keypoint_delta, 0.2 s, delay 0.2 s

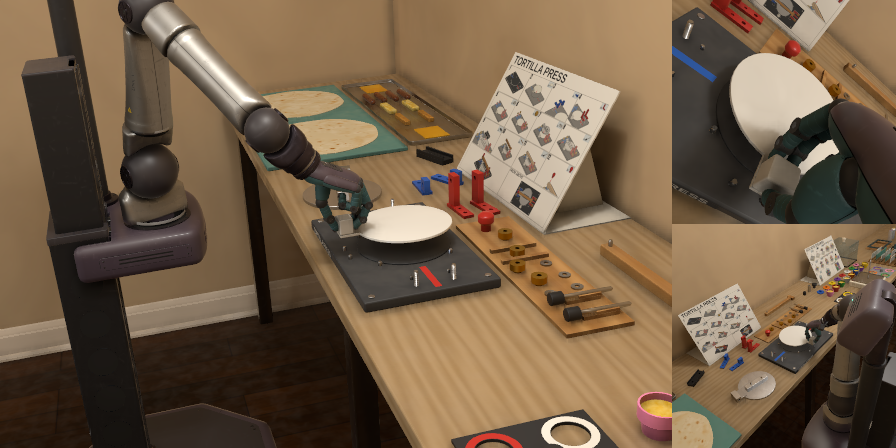R -24 597 1428, 7 100 2, 97 -8 25, 20, tips 15 27 124, 24 63 126, 6 63 125, -10 43 56, -22 42 51. Base. Camera 682, -3 39 92, 100 7 0

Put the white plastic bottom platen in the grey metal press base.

R500510498514498507486501500t502520494i498488495m499489494r500500500l501499501 B500500500
